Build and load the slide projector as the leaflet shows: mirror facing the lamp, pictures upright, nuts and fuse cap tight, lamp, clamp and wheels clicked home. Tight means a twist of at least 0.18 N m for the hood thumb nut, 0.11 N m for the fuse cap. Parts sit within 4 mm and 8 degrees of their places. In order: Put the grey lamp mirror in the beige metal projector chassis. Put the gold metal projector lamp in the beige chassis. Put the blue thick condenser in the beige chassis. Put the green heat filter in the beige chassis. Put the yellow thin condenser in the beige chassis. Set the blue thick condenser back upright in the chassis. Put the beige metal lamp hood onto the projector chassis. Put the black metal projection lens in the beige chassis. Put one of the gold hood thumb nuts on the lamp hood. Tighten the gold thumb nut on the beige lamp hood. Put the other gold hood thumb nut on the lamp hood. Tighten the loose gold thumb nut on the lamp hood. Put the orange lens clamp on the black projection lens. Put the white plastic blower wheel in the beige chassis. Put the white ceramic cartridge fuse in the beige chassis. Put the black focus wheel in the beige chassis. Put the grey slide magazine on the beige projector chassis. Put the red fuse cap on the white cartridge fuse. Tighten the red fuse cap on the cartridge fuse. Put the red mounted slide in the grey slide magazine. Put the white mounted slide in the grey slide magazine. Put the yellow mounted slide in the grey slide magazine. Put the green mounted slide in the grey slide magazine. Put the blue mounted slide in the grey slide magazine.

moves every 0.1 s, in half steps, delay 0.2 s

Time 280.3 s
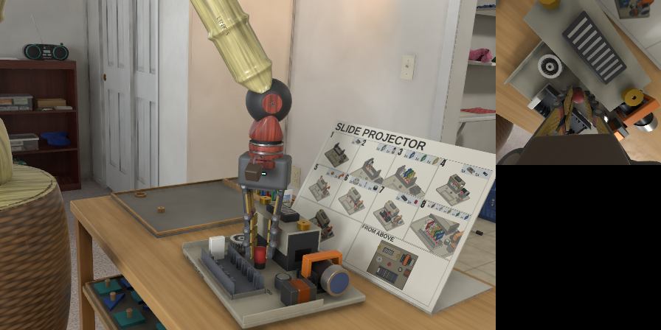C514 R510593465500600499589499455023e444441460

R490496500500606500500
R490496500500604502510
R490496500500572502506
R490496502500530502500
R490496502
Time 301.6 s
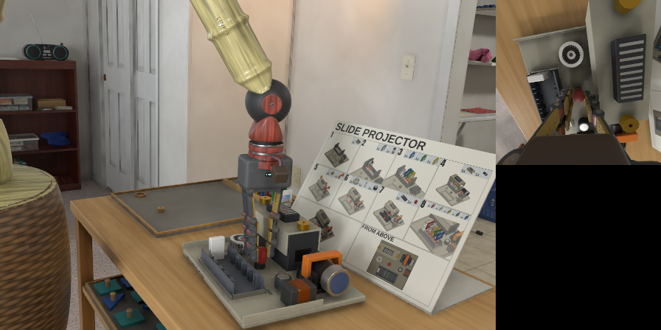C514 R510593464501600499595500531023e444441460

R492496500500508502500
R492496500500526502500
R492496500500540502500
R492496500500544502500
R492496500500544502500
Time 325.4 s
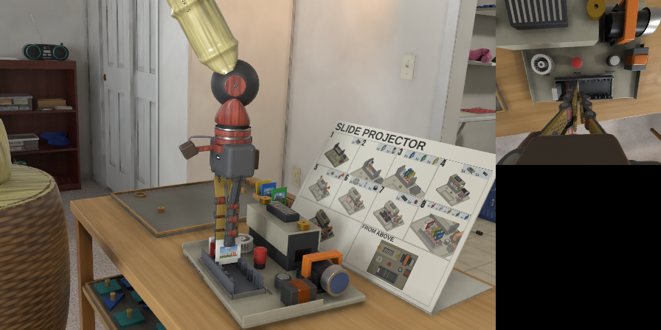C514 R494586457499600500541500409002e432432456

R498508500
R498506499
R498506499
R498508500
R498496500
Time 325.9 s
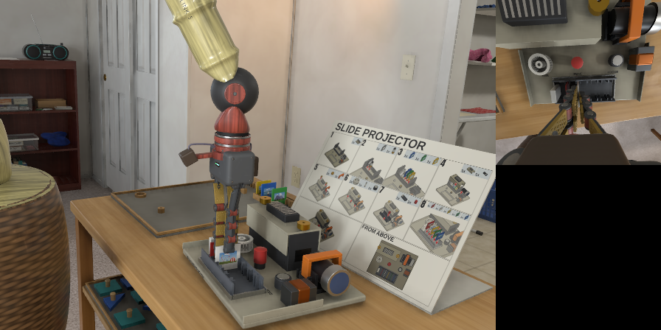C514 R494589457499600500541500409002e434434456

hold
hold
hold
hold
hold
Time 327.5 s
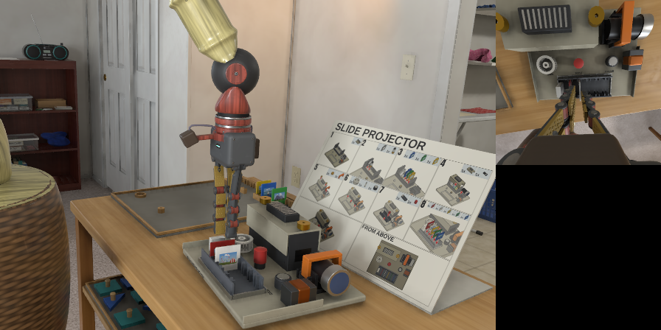C514 R494577461500600499541499409012e426428457

R519494621500496502500
R521500624
R517502623502496500500
R517502621
R517500621502496500500
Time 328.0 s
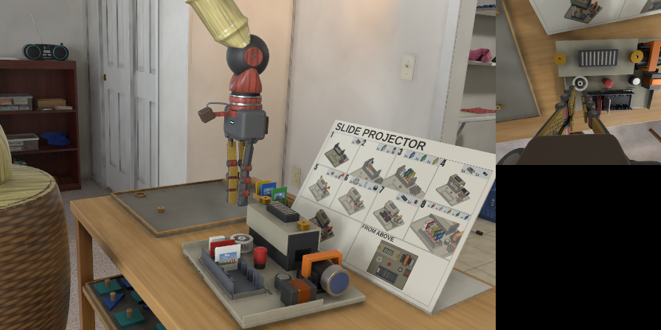C514 R500574491499600498544499410012e430430471

R519502621502494500500
R519504623
R519504623504496501500
R519502623504496501500
R519502621502496500500
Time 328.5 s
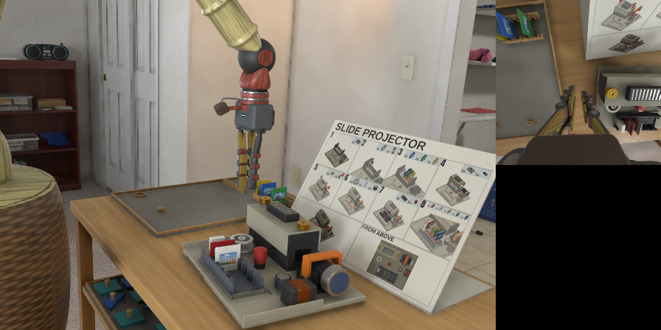C514 R505575525499600498548499412012e436438488

R520502621501494498500
R520502621
R520504621504496499500
R520506619
R518518611502496500500
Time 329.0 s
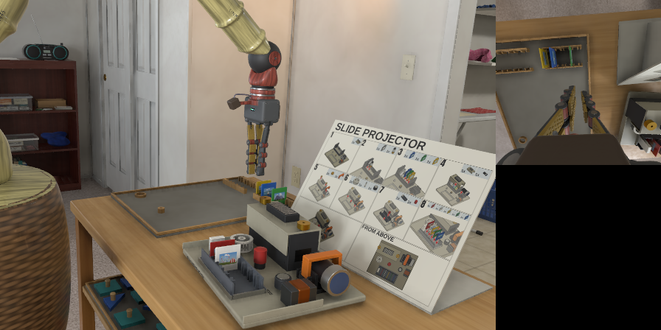C514 R511576558499600498551499414012e441450505

R515530599
R510542569502498500500
R507546537
R503532512
R501510498504500499500
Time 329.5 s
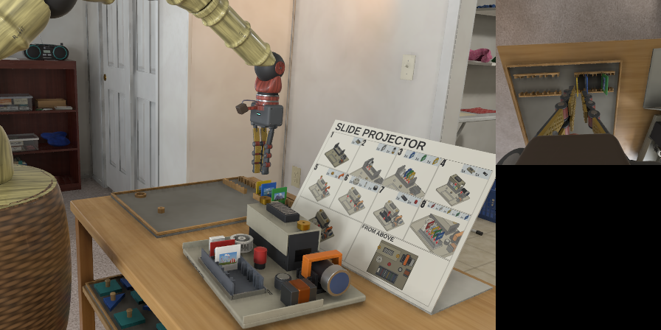C514 R515585582499600497553499415012e446467519

hold
hold
hold
hold
hold
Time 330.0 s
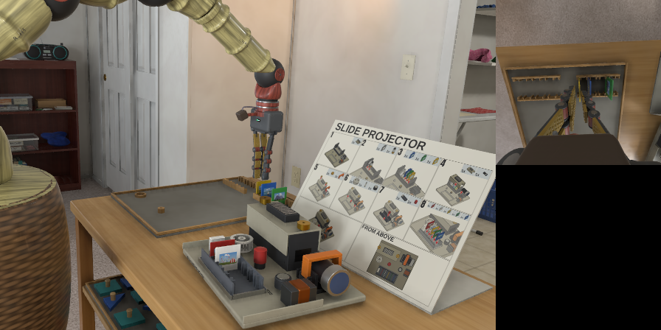C514 R515587582499600499553500415012e447468520

R501496496
R501496494
hold
hold
hold
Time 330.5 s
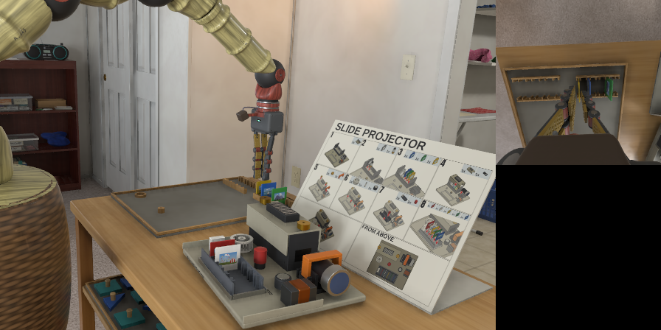C514 R515587581499600499553500415012e447468519

R501516498
R503530497502500500488
R503526497
hold
hold
R497494495
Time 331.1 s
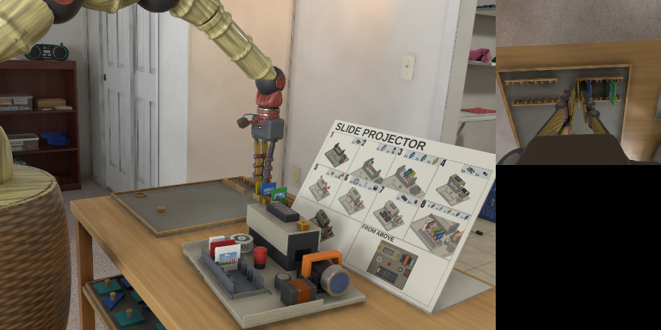C514 R516592582499600500553500415012e448471520

hold
hold
hold
hold
hold
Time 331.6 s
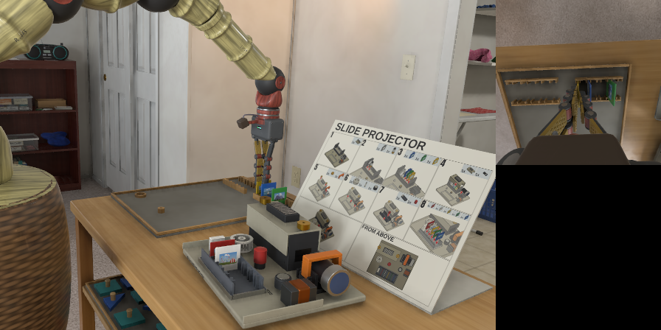C514 R516592581499600500553500415002e448471520

R500492498
R500470498
R499440494
R493410481
R489394462500502500500
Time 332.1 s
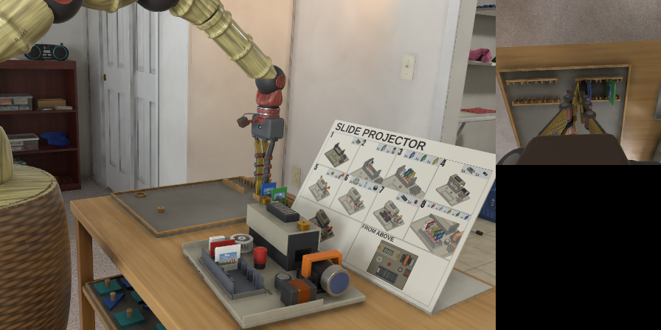C514 R516588582499600500553500415002e447467519

R482404432
R473428406499502502500
R469458388499504502500
R470478382
R471492377499504502500
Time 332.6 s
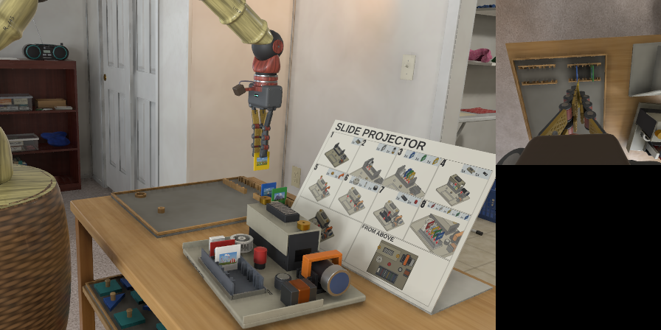C514 R511566565500600501552501415002e438445504

R473494377
R477494376496504501500
R479494376496504501500
R481494375498504500500
R482494375498504500500
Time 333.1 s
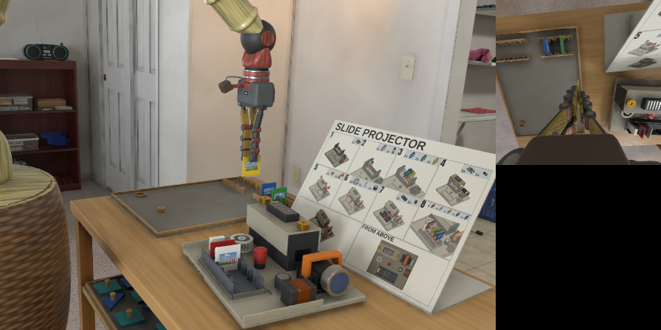C514 R504564533500600500549501413002e430433486

R484494374499504502500
R488494373498504500500
R490496373
R489496375496504501500
R491494375
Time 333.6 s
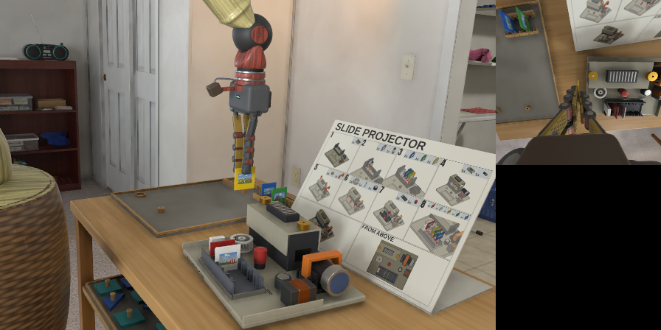C514 R500563499499600501546501411002e424426470

R491498375498504500500
R489508377
R490520381
R492542397496502501500
R494562421
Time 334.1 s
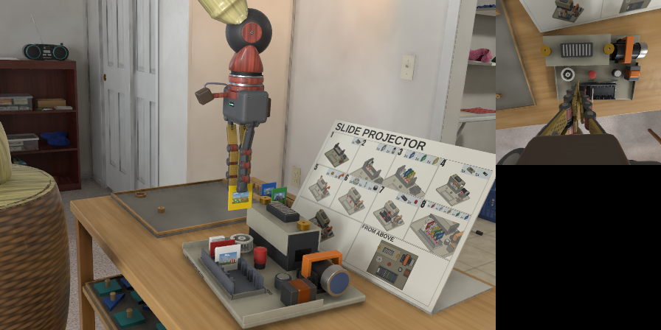C514 R498565465499600501543502410002e422424457

R496566456498502499500
R496556484
R495530497
R496508501
hold
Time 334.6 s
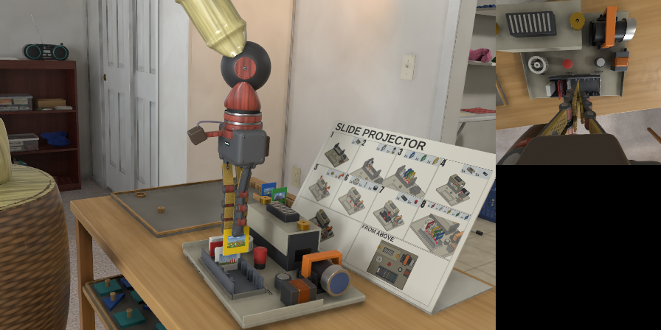C514 R497580451498600500542501409002e431431453

hold
R498498499
hold
R496496501
R494496501
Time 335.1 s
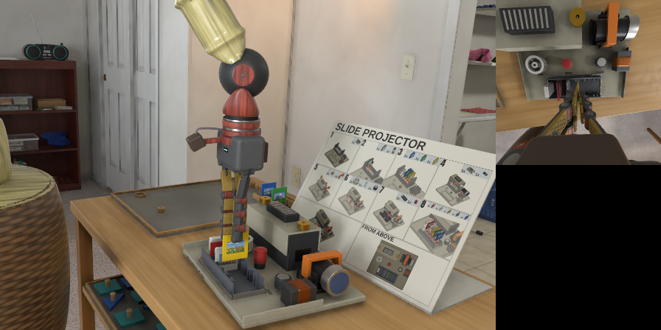C514 R497580451499600500542501409002e431431453

hold
hold
hold
R498498500
R497500503500502498500
R495504503
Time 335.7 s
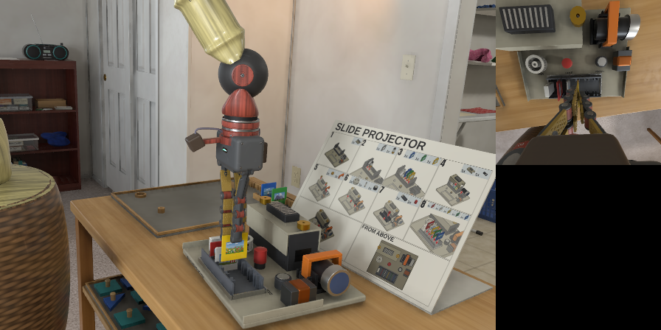C514 R497580451499600500542501409002e431431453

R494506501498502500500
R496508501
R498508500500500500500
R498508499
R498508499
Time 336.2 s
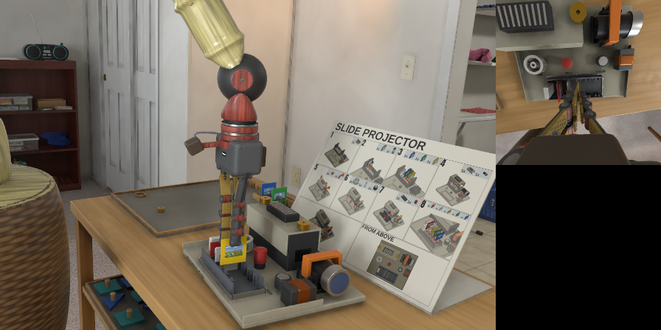C514 R497583452499600499541500409002e432432453

R496508499
R496508501
R496508501
R498508500
R498508500
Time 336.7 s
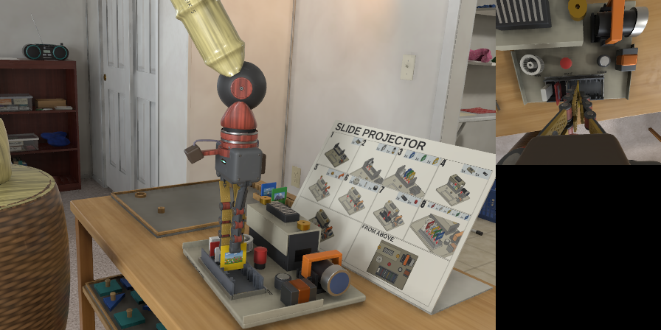C514 R496586452499600499541500409002e434434453

R498508500
R498508500
R498508499
R496506499
R496496501
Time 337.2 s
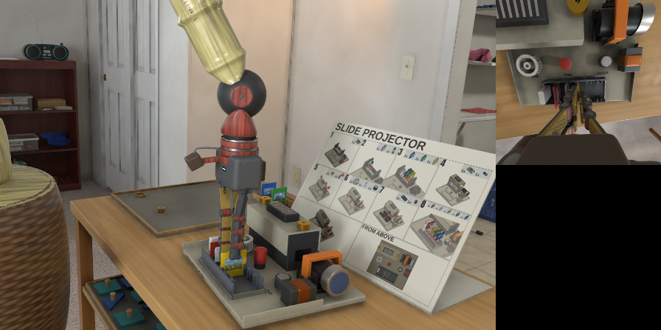C514 R497589452499600500541500409002e436435453

hold
hold
hold
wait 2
R498498499500500500510
R498498499500500500506
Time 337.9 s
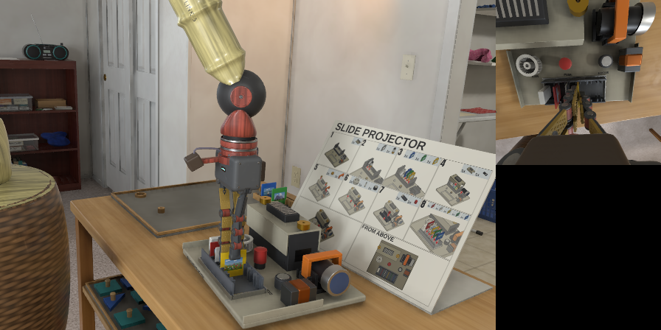C514 R496589452499600499541500409002e435435453

hold
hold
hold
R498496500
R498488500
R496466501
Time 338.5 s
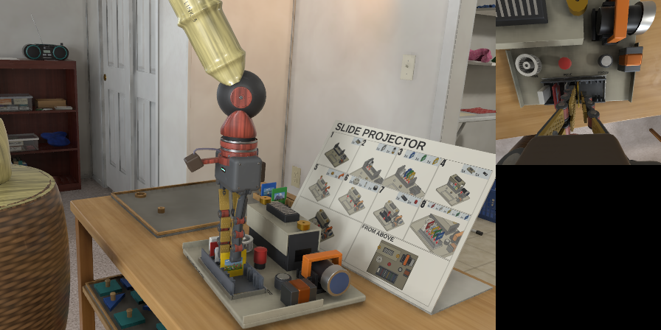C514 R497589451499600499541500409012e436435453

R497444503
R498428511
R505428530
R516440566500498500500
R524460599
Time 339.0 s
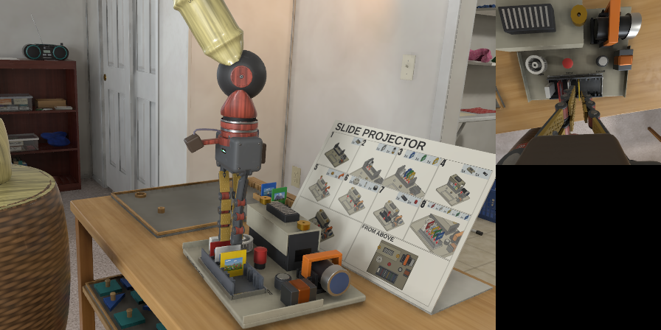C514 R497577453499600499541500409012e427428455

R529480614500496500500
R528494619
R526498617502496501500
R528498617502494500500
R528500617502494500500
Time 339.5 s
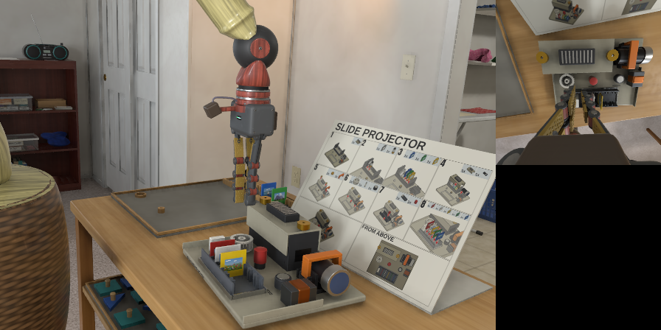C514 R504570481499600498543499410012e430430467

R526500619502496500500
R528500619504496499500
R528500619504494499500
R528500619
R528500617502496500500
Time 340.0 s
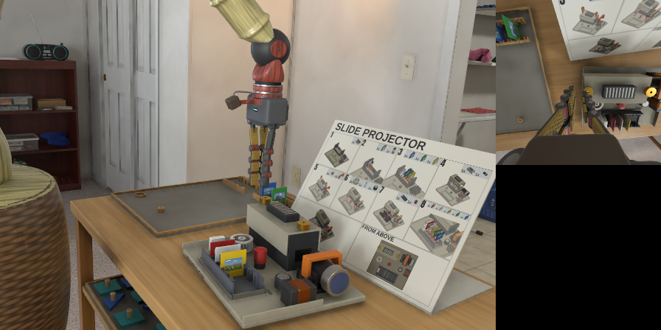C514 R512570513499600499548499412012e438437483

R528502617502496500500
R528504617502496500500
R527512615501496498500
R526524609503496497500
R523542595504496499500
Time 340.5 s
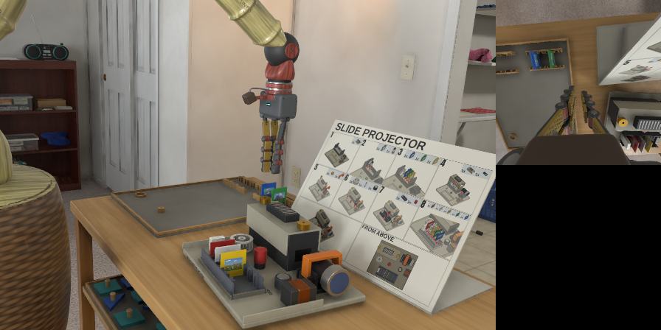C514 R520571542498600498551499414012e444446496

R520554573
R512558542
R504546518
R499524502501498498500
hold
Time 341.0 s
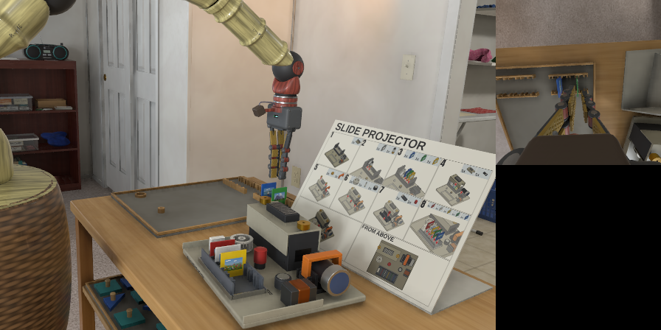C514 R526584566498600499553500415012e452465511

R499496496502500500500
hold
hold
hold
hold
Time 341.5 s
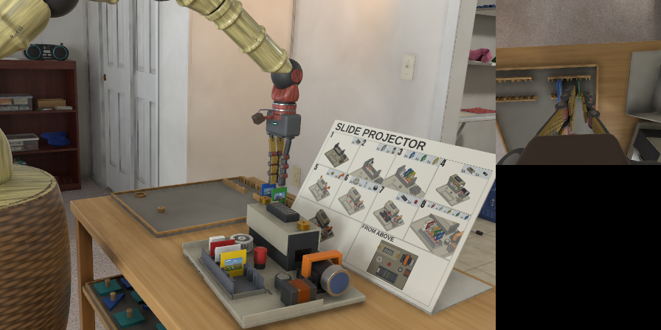C514 R526586566499600499553500415012e452466511

R499494496
hold
hold
hold
R501510498
R501522498
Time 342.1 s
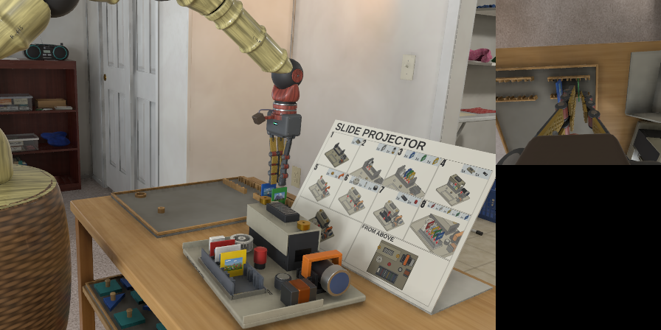C514 R526586565499600499553500415012e452466511

R501526498
R500520498502500500488
R498510499
hold
hold
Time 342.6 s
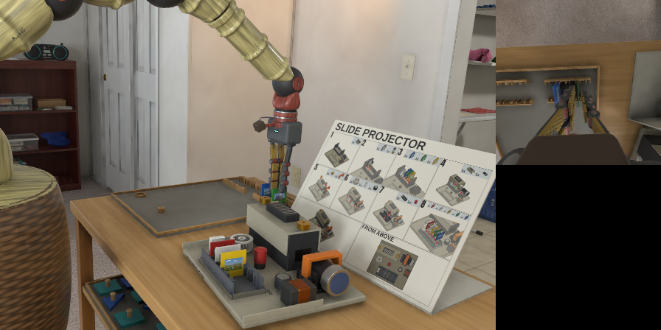C514 R526592566499600500553500415012e453469512

hold
hold
hold
hold
hold
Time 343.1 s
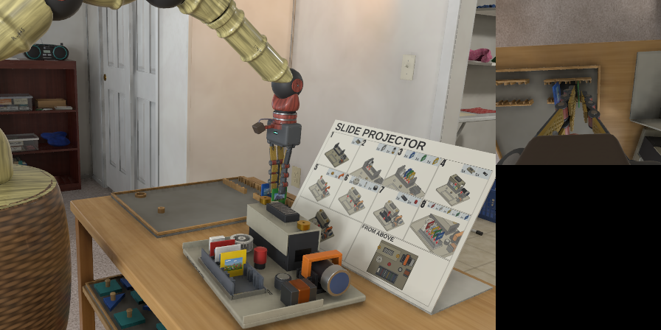C514 R526592566499600500553501415010e453469512

hold
hold
hold
R500492498
R500468498
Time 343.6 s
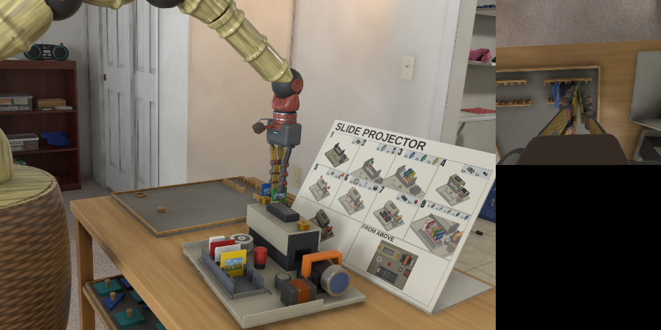C514 R526592566499600500553501415002e453469512

R499438494
R495408481
R490394459
R483402430498502500500
R479426402498504500500
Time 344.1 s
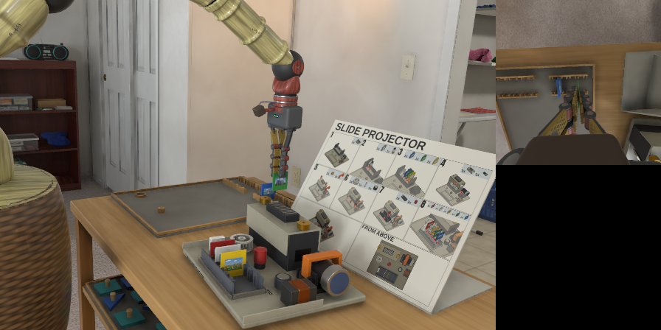C514 R525575562500600501553501415002e448457506

R474454383499504502500
R472470375499504502500
R472484373499504502500
R472492373499504502500
R472498373499504502500
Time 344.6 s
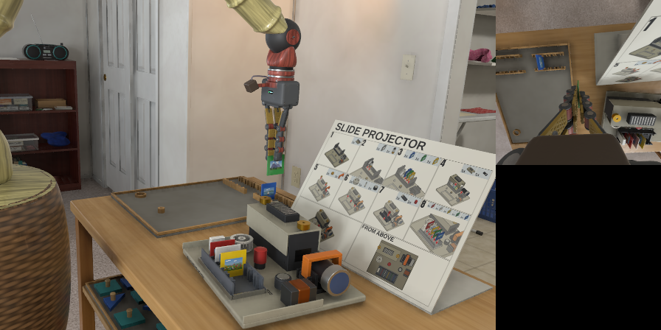C514 R519562532500600501550501414002e439439488

R472498373496506501500
R469498372496506501500
R469498372498504500500
R469498372498504500500
R470498374498504500500
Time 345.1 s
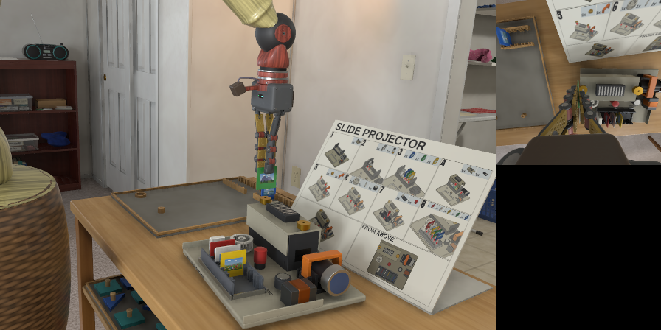C514 R511562498500600501547501412002e431430472

R470498374498504500500
R470502374496504501500
R470510375496504501500
R471522379498504500500
R475546395
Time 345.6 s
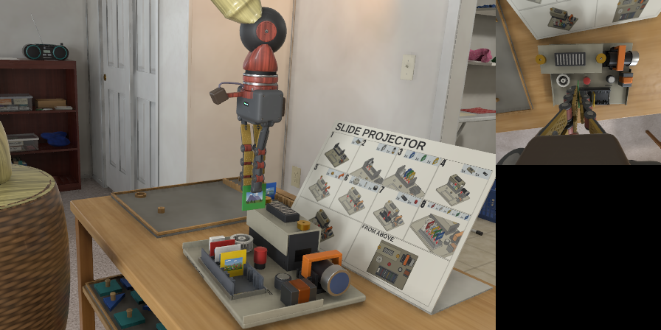C514 R504563464500600501543501410002e425425458

R480564416498502500500
R486568452
R492560483
R496534499
hold
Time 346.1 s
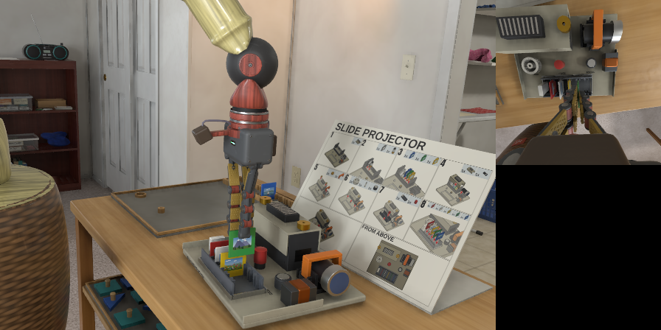C514 R500579445499600501542501409002e432431450

hold
hold
hold
hold
hold
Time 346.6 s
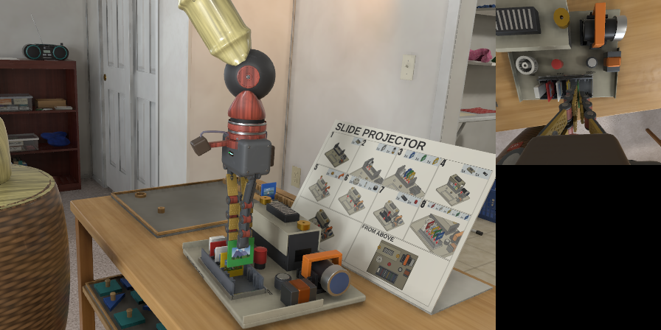C514 R500580445499600500542501409002e432432450

R499498502
hold
hold
hold
R494498499500502500500
R490500500
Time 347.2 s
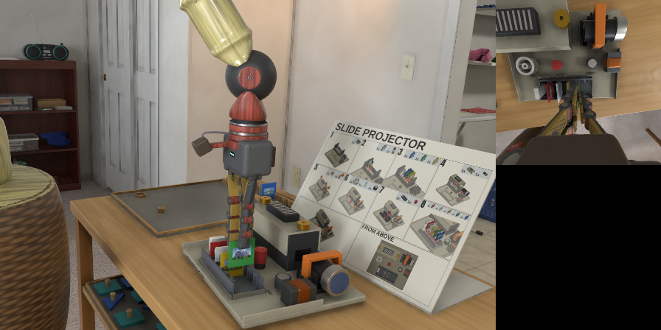C514 R500581446499600500542501409002e433432450

R490504500498502500500
R494506501
R498508500
R498508500
R498508499
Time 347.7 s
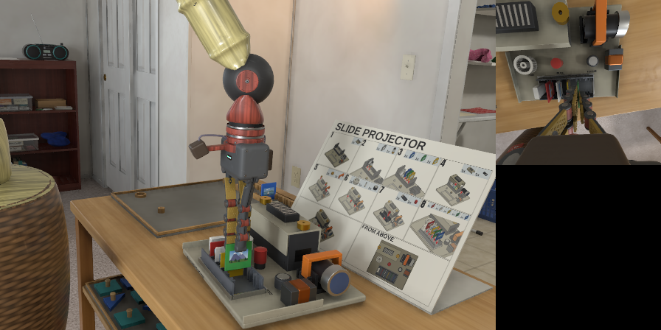C514 R499582446499600499540500409002e433432451

R496508499
R496508501
R496508501
R498508500
R498508500
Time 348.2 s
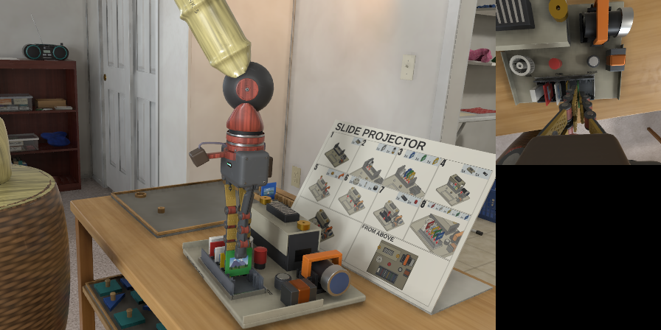C514 R499586446499600499540500409002e435434450

R496508501
R496508501
R496508499
R498508499
R498496500
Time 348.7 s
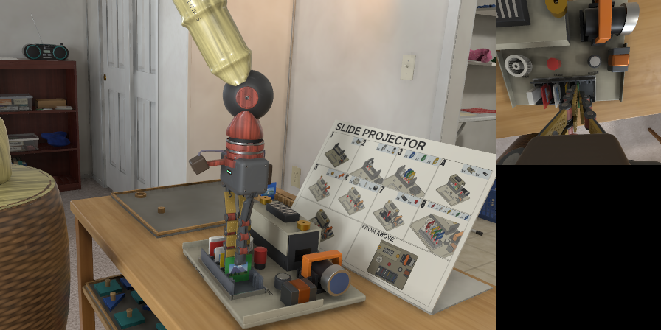C514 R499589446499600499541500409002e437436450

R498496500
hold
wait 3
R496496501500500500510
R498496500500500500506
hold
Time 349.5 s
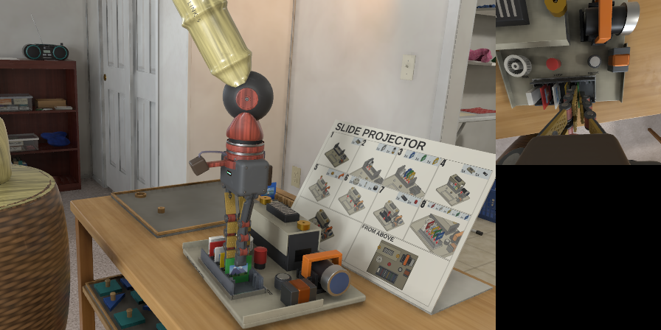C514 R499589446499600499541500409002e437436450

hold
hold
hold
hold
R496478499
R496452501
